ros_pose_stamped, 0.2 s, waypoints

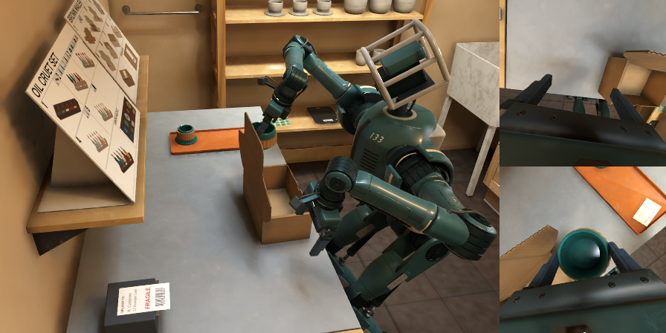R 437 -116 1044, 40 -22 -89, -48 -88 1, 91. L 416 355 1012, 18 -24 -95, 5 -97 25, 110. Base. Camera 714 1115 1728, -16 -82 -55, -98 17 3
right_pose: {position: {x: 0.4370, y: -0.1163, z: 1.0436}, orientation: {x: 0.942, y: -0.239, z: 0.227, w: 0.060}}
right_gripper: {position: 0.0905}
left_pose: {position: {x: 0.4164, y: 0.3547, z: 1.0117}, orientation: {x: 0.988, y: 0.038, z: 0.085, w: 0.125}}
left_gripper: {position: 0.1097}
base: {forward: 0.0000, left: 0.0000, turn_left: 0.000}

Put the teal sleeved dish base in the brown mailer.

right_pose: {position: {x: 0.4341, y: -0.0623, z: 1.0440}, orientation: {x: 0.943, y: -0.237, z: 0.229, w: 0.058}}
right_gripper: {position: 0.0806}
left_pose: {position: {x: 0.4163, y: 0.3548, z: 1.0118}, orientation: {x: 0.988, y: 0.038, z: 0.086, w: 0.126}}
